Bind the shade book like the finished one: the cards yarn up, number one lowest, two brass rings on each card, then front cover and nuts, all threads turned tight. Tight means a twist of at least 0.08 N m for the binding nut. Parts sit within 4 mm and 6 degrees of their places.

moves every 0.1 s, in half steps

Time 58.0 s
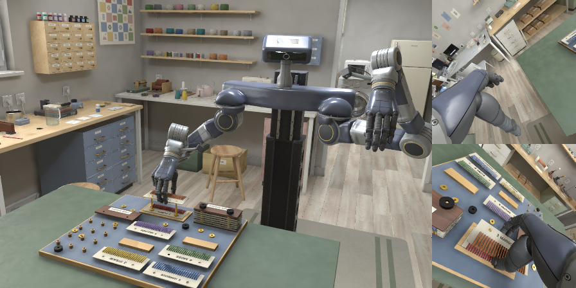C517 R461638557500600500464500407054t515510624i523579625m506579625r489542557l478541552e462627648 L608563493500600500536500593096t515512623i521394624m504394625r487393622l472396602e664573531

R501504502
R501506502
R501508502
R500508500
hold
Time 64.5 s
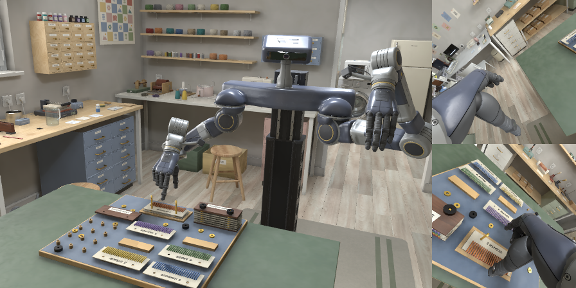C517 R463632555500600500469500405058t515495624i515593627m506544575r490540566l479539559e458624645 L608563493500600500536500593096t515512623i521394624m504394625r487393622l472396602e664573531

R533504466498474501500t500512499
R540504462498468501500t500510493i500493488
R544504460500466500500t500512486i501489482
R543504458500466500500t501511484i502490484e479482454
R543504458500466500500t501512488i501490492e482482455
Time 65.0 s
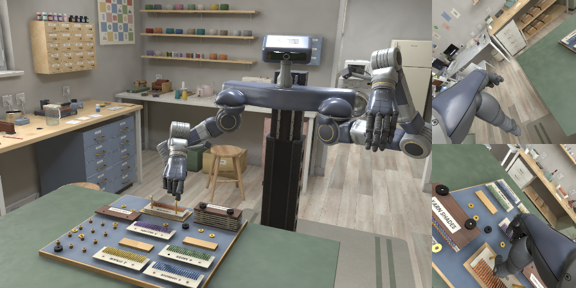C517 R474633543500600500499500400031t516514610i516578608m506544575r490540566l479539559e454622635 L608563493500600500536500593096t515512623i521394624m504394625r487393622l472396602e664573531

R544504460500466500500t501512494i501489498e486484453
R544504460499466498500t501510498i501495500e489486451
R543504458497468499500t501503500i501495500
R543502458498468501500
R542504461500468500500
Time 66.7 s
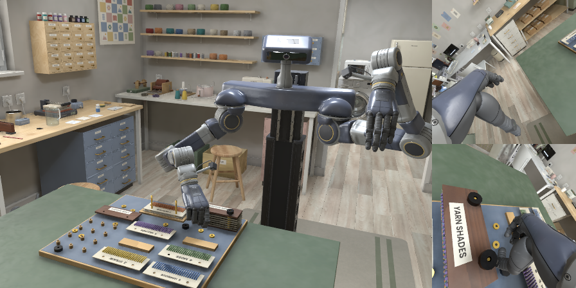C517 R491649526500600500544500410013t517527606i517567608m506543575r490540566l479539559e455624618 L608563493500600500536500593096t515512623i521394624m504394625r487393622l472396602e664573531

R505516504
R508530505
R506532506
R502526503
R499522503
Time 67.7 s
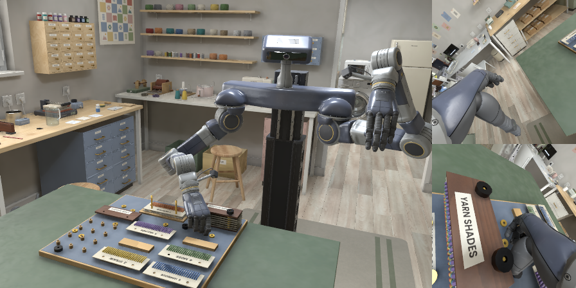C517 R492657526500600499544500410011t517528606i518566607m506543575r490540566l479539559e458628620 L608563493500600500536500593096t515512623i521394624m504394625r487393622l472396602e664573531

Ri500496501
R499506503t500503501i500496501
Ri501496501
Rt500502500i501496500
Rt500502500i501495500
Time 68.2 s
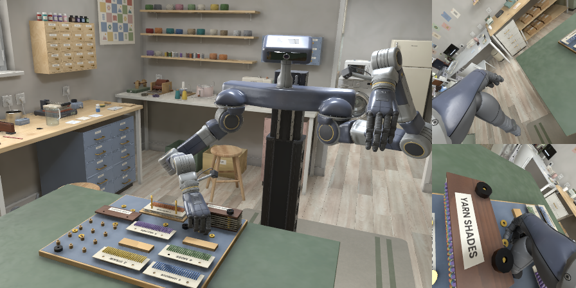C517 R492657526500600499544499410005t518532606i519561607m506543575r490540566l479539559e458628620 L608563493500600500536500593096t515512623i521394624m504394625r487393622l472396602e664573531

Rt500500499i500499499
Rt500504498i500495498m500500497r500500498l500501499
Rt501509495i501491495r500500497l500500497
Rt501511495i501490495m500500497
Rt501511495i502489495m500500497r500500497l501500497
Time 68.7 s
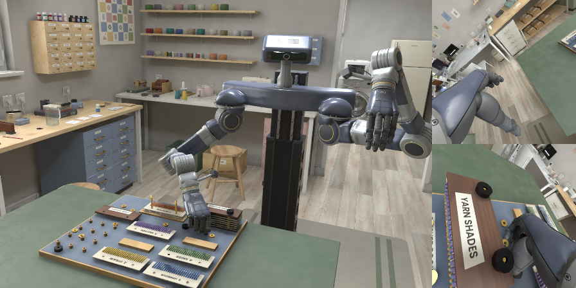C517 R493657526500600499544499410005t517532606i518561607m506543571r490540563l479539557e458628620 L608563493500600500536500593096t515512623i521394624m504394625r487393622l472396602e664573531

Rm500500497r500500497
Rm500500497l501501498
Rm500500497r500500497l500500498
hold
R498498501m500500497r500501497l500500498
R498488501
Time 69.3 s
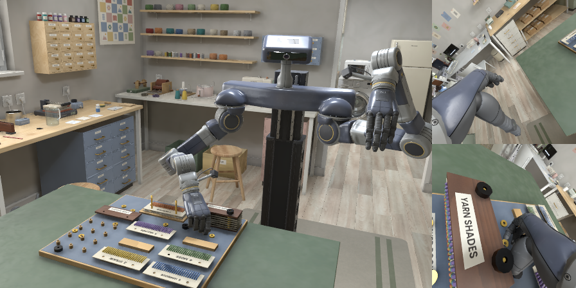C517 R492656526500600500544500410005t517532607i518560607m506544566r490540559l479539553e458628620 L608563493500600500536500593096t515512623i521394624m504394625r487393622l472396602e664573531

R499472503m500500497r500501498l500501498
R500458504
R499442505500498500500e476464484
R492436510500494500500t502512494m500501499r500501499l500501499e473458486
R473450525500484500500
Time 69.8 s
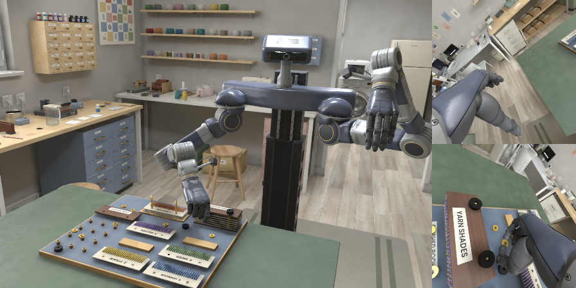C517 R491644527500600500546500411005t517532607i518560608m506544563r490541557l478540551e454622617 L608563493500600500536500593096t515512623i521394624m504394625r487393622l472396602e664573531

R454468544500474500500
R442480556500470500500r499501499l500501500
R438484560502466499500
R438486560502466499500
R441488557500466500500e490480529
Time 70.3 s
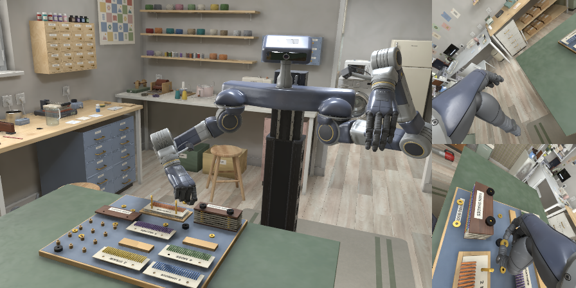C517 R477637541500600500569500428005t517532607i518560608m506545563r489543556l478542551e451619628 L608563493500600500536500593096t515512623i521394624m504394625r487393622l472396602e664573531

R451490546500472500500
R465492535500480500500
R484498519500490500500
R494500506
hold
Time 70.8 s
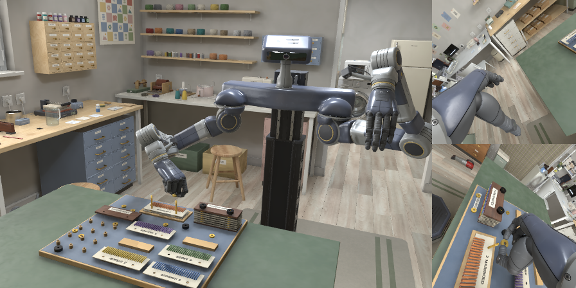C517 R468635549500600499579499439005t517532607i518560608m506545563r489543556l478542551e450617632 L608563493500600500536500593096t515512623i521394624m504394625r487393622l472396602e664573531

hold
hold
hold
R505512509503500498500
R505522513
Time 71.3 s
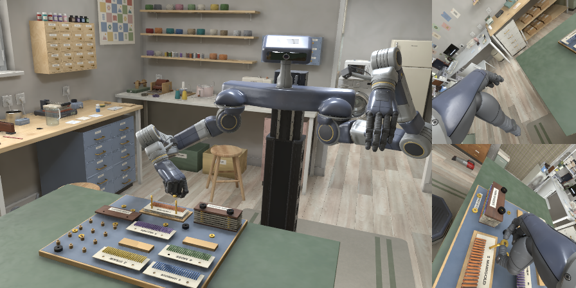C517 R469636550501600501579500439005t517532607i518560608m506545563r489543556l478542551e451617632 L608563493500600500536500593096t515512623i521394624m504394625r487393622l472396602e664573531

R503520510502500499500
R502514503
R502510499
R501508497
R501508497
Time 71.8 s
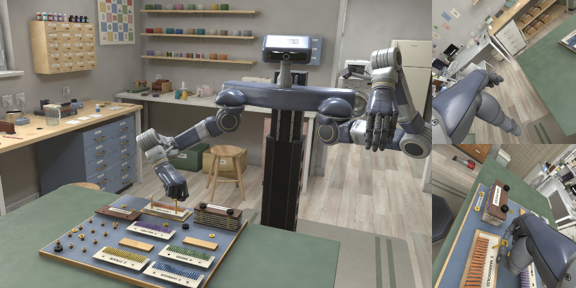C517 R469639550501600501579500439005t517532607i518560607m506545563r489543556l478542551e452619632 L608563493500600500536500593096t515512623i521394624m504394625r487393622l472396602e664573531

R502508499
R501508502
R500508504
hold
hold
hold
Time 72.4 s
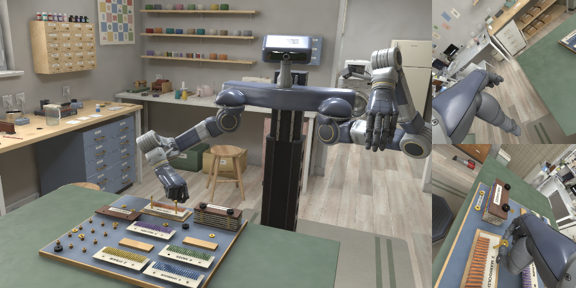C517 R469641550501600501579500439005t517532607i518560608m506545563r489543556l478542551e452620632 L608563493500600500536500593096t515512623i521394624m504394625r487393622l472396602e664573531

R501512502
R501526502
R499538503e508510505
R499546503e509512507
R499550503
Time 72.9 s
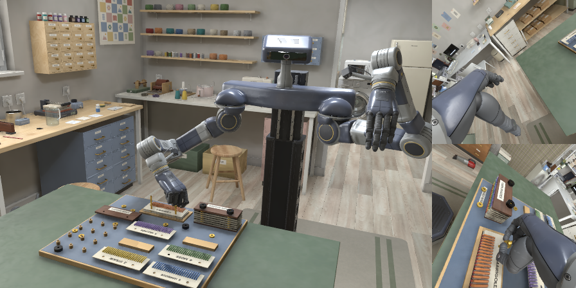C517 R470647550502600501580499439000t520537604i519555604m506545560r489543556l478542551e454622634 L608563493500600500536500593096t515512623i521394624m504394625r487393622l472396602e664573531

R496544500t498504499i500497500
R494544501t498501499i500501501m500500503
Rt496499500i499504502
Rt496498499i499505501
Rt494498499i499506501
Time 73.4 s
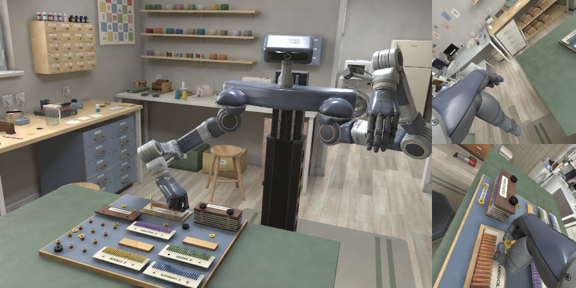C517 R470651549501600502580501439002t523534605i519557606m505545559r489543556l478542551e455624633 L608563493500600500536500593096t515512623i521394624m504394625r487393622l472396602e663573531

Rt497497500m501500502
Rt499499500m500500501
hold
Rm500500501
hold
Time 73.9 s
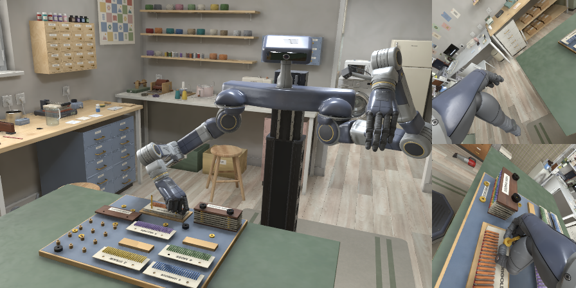C517 R469652550501600501579500439005t519533604i518561606m506545562r489543556l478542551e456625634 L608563493500600500536500593096t515512623i521394624m504394625r487393622l472396602e664573531

hold
hold
hold
hold
hold
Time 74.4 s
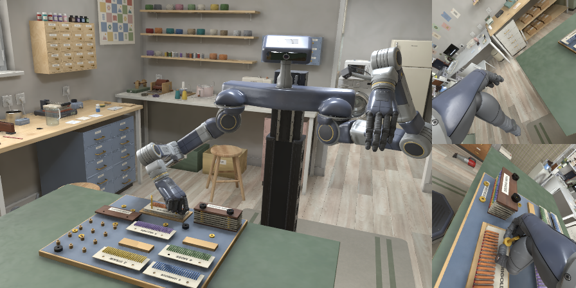C517 R469652550501600501579500439005t519533604i518561606m506545562r489543556l478542551e456625634 L608563493500600500536500593096t515512623i521394624m504394625r487393622l472396602e664573531

hold
hold
hold
Rm501500500
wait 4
Rm499500500
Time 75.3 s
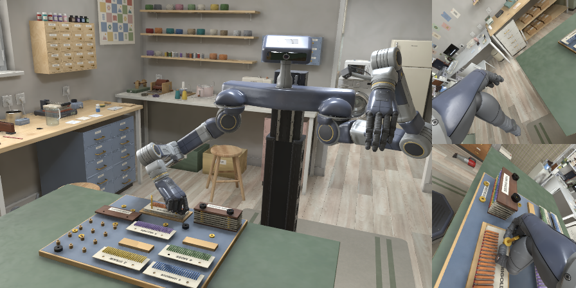C517 R469652550501600501579500439005t519533604i518561606m507545562r489543556l478542551e456625634 L608563493500600500536500593096t515512623i521394624m504394625r487393622l472396602e664573531

hold
hold
hold
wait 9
Rm501500500
hold
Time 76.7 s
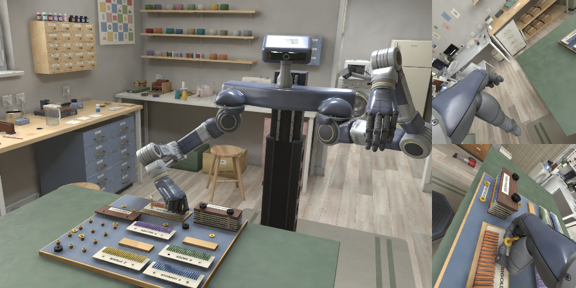C517 R469652550501600501579500439005t519533604i518561606m506545562r489543556l478542551e456625634 L608563493500600500536500593096t515512623i521394624m504394625r487393622l472396602e664573531

hold
hold
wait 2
Rm499500500
hold
hold
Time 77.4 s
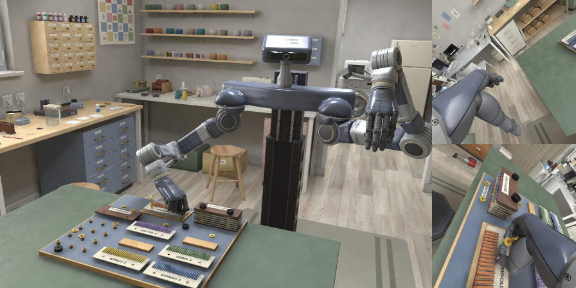C517 R469652550501600501579500439005t519533604i518561606m506545562r489543556l478542551e456625634 L608563493500600500536500593096t515512623i521394624m504394625r487393622l472396602e664573531

hold
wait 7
Rm501500500
hold
hold
R504480502
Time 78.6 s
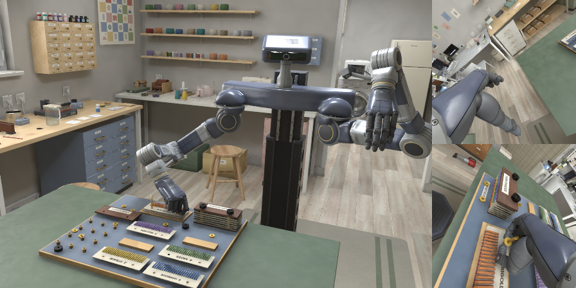C517 R469652550501600501579500439005t519533604i518561606m507545562r489543556l478542551e456625634 L608563493500600500536500593096t515512623i521394624m504394625r487393622l472396602e664573531

R502458503
R499440503500502500500
R498436501499508498500e477464493
R490454503500520500500m499500500e486476508
R485478507500532500500t500499500i500502500m499499503r500499502l500499501e500494519
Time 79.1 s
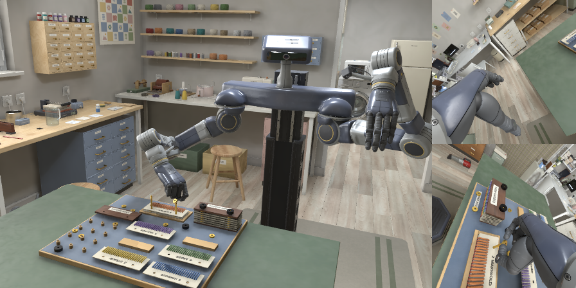C517 R469638550502600501575500434005t519533604i518561606m507545562r489543556l478542551e452619634 L608563493500600500536500593096t515512623i521394624m504394625r487393622l472396602e664573531

R484494508500538500500t499497501i499503501m500499506r501497503l501497503e507504524
R484498508500538500500i500504501r500498506l500499504e508506525
R484500508500538500500t499497501i500503501m500500506r500499504l501499503e509506523
R484502505500538500500t499498501m500500506l501499506e509508523
R484502505500538500500i499501501m500500506r500500502e508506521
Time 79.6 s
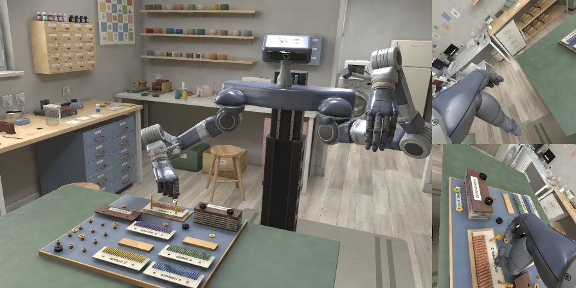C517 R464637551502600501546500411010t518529606i518565607m506544570r490540561l478539556e455621641 L608563493500600500536500593096t515512623i521394624m504394625r487393622l472396602e664573531

R483502506498536501500
R483502506498536501500r500500502
R484502508500538500500r500500502
R485500507500538500500r500500502
R485502507501536502500r500500502
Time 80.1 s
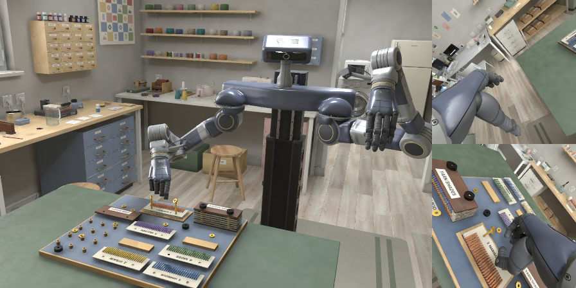C517 R459637552502600499512499401011t517528606i517566608m507544574r490540565l479539559e458624646 L608563493500600500536500593096t515512623i521394624m504394625r487393622l472396602e664573531

R484502508501536502500
R484502508500538500500
R484502505500538500500e500498504
R484502505500538500500e497496502
R484500508501538502500
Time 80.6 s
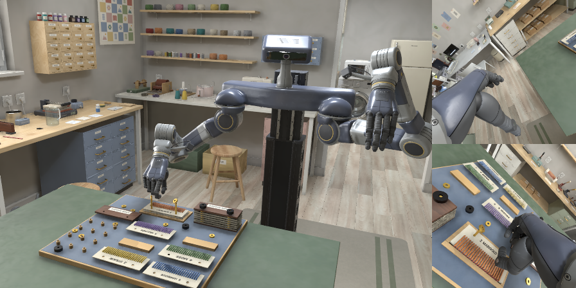C517 R454637554502600499476500403011t517528606i517566608m507544574r490540566l479539559e460625648 L608563493500600500536500593096t515512623i521394624m504394625r487393622l472396602e664573531

R485502507501536502500
R484502505500536500500
R485502507500538500500
R484500508500538500500
R484502508500536500500
